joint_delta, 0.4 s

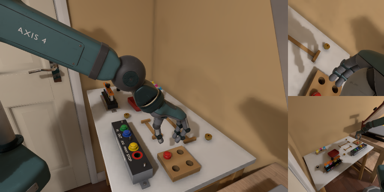R joints -45 13 106 24 0, 441 401 953, 0 0 -100, 71 71 0, 31, tips 15 24 124, 24 70 126, 6 70 125. Torso joints 492. Base. Camera 570 48 1263, -47 77 -43, 85 52 0

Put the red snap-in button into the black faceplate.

R501522525453499499t500500500i500500500m500500500 B500500500
